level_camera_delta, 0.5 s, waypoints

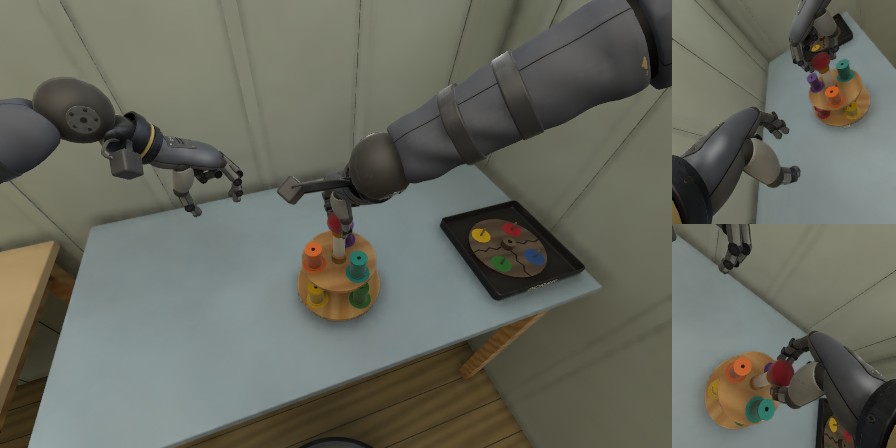R 6 400 367, 0 100 0, -29 0 96, 37, tips 14 20 124, 24 72 126, 6 73 126, -11 43 56, -22 42 51. L -214 368 386, 0 100 0, -79 0 -61, 54, tips 15 -12 124, 24 -81 126, 6 -81 126, -10 -40 66, -22 -39 60. Base. Head 0 48. Camera 630, 0 74 67, 100 0 0

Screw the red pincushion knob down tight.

R501499501499624500485t502522495i498488498m499490497r500500500l501499500 L501500500500500500499t500500500i500500500m500500500r500500499l500500500 B500500500
